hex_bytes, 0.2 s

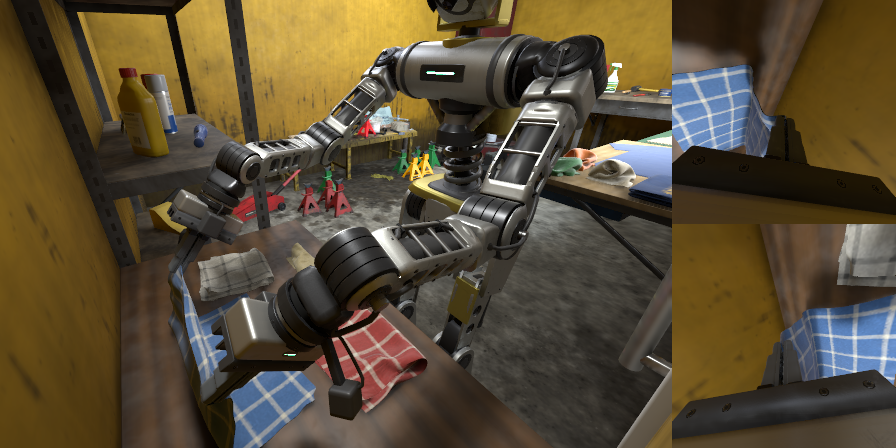R -281 316 459, -52 75 -41, 64 66 39, 2. L -136 316 224, -72 69 -9, -56 -65 -51, 2. Base. Camera 1269, -1 46 89, 100 2 0

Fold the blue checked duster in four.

8027F680181B7F97FFFF87FE8078057F980E804FB5800800800
